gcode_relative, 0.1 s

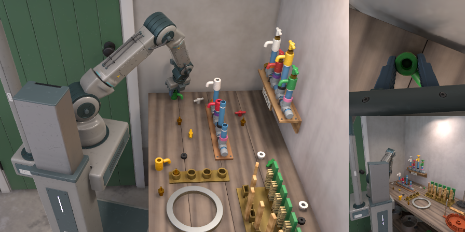R 559 -227 796, 28 25 -93, 68 -73 1, 31. Base. Camera -893 -564 1898, 75 17 -64, 23 -97 1

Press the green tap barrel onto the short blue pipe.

G91 G1 X0.0 Y0.0 Z0.0 A0.0 B0.0 C0.0 S0.6
